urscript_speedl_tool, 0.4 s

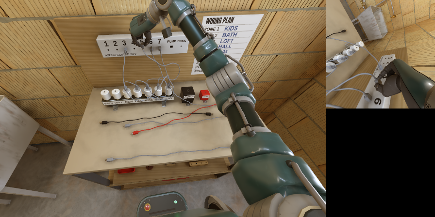R -97 265 576, -8 86 50, -99 0 -15, 4, tips 15 33 124, 16 58 125, 6 45 65, -10 43 57, -22 42 52. Base. Head -9 52. Camera 584, 0 79 61, 100 0 0

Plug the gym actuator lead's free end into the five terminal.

speedl(in_tool([0.016, 0.001, 0.063, 0.01, 0.12, 0.02]), a=5)
rq_move(255)
set_thumb([0.000, 0.000, 0.000])
set_index([0.000, 0.000, 0.000])
set_middle([0.000, 0.000, 0.000])
set_ring([0.000, 0.000, 0.000])
set_little([0.000, 0.000, 0.000])
set_base([0.000, 0.000, 0.000])
set_head([0.00, 0.00])
